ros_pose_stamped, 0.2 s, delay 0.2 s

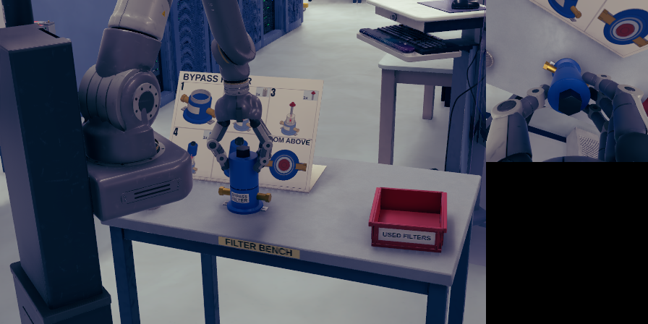R 437 208 126, 3 -1 -100, 88 -48 4, 65, tips 0 -42 175, 30 35 177, 0 46 178, -30 34 177. Base. Camera -388 -1175 768, 48 80 -37, 85 -53 -3
pose: {position: {x: 0.4375, y: 0.2083, z: 0.1260}, orientation: {x: 0.859, y: 0.511, z: 0.011, w: 0.015}}
gripper: {position: 0.0650}
thumb: {thumb_x: 0.0000, thumb_y: -0.0421, thumb_z: 0.1753}
index: {index_x: 0.0303, index_y: 0.0353, index_z: 0.1768}
middle: {middle_x: 0.0000, middle_y: 0.0462, middle_z: 0.1781}
ring: {ring_x: -0.0303, ring_y: 0.0341, ring_z: 0.1771}
base: {forward: 0.0000, left: 0.0000, turn_left: 0.000}

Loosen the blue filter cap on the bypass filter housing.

pose: {position: {x: 0.4381, y: 0.2065, z: 0.1271}, orientation: {x: 0.555, y: 0.832, z: 0.013, w: 0.008}}
gripper: {position: 0.0505}
thumb: {thumb_x: 0.0000, thumb_y: -0.0099, thumb_z: 0.1655}
index: {index_x: 0.0303, index_y: 0.0225, index_z: 0.1739}
middle: {middle_x: 0.0000, middle_y: 0.0205, middle_z: 0.1733}
ring: {ring_x: -0.0303, ring_y: 0.0228, ring_z: 0.1740}
base: {forward: 0.0001, left: 0.0000, turn_left: 0.000}
